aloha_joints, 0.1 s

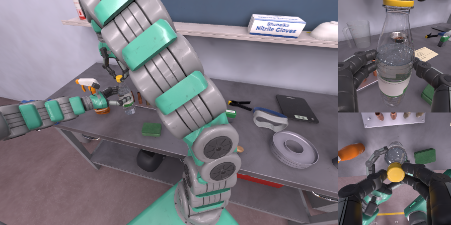R joints 25 5 -15 13 31 36 138, 564 -185 274, 0 0 -100, -80 -60 0, 22, tips 0 -20 145, 12 19 146, -12 20 146. L joints -27 9 26 26 47 16 -37, 562 -184 176, 5 -98 -21, -100 -5 0, 52, tips 0 35 145, 12 -35 147, -12 -35 147. Camera 15 -48 592, 56 -41 -72, -60 -80 0
[-0.471, 0.150, 0.462, 0.460, 0.824, 0.271, -0.637, 0.42, 0.000, 0.035, 0.145, 0.012, -0.035, 0.147, -0.012, -0.035, 0.147, 0.443, 0.089, -0.268, 0.222, 0.544, 0.631, 2.405, 0.18, 0.000, -0.020, 0.145, 0.012, 0.019, 0.146, -0.012, 0.020, 0.146]

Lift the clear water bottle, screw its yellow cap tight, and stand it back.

[-0.472, 0.147, 0.469, 0.464, 0.824, 0.262, -0.645, 0.30, 0.000, 0.004, 0.135, 0.012, -0.008, 0.139, -0.012, -0.007, 0.139, 0.445, 0.089, -0.268, 0.221, 0.545, 0.632, 2.418, 0.19, 0.000, -0.020, 0.145, 0.012, 0.020, 0.145, -0.012, 0.020, 0.146]
